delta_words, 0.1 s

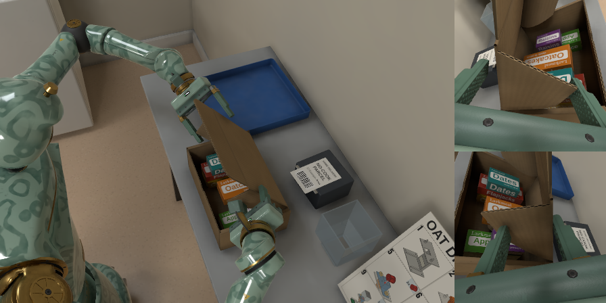R 60 826 511, -1 42 91, 71 -64 30, 53. L -33 831 739, 58 40 -71, -74 63 -25, 100. Base. Camera 1005, 0 79 62, 100 0 0

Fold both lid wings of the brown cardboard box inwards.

R down 1 away 1 ccw 1 tipleft 1 close 1 L left 7 down 6 near 3 tipnear 1 ccw 1 B500500500
